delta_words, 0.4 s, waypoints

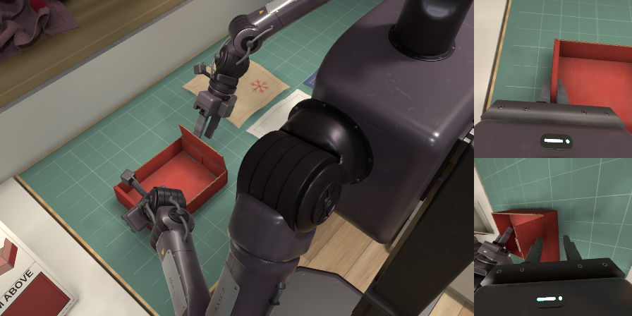R -64 900 772, -35 86 -38, 57 52 64, 41. L -216 954 568, -45 80 39, 67 1 74, 9. Base. Camera 979, 2 79 61, 100 -3 0

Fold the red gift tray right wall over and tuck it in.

R left 10 down 6 near 12 tipnear 1 open 4 L down 1 tipleft 1 close 7 B500500500
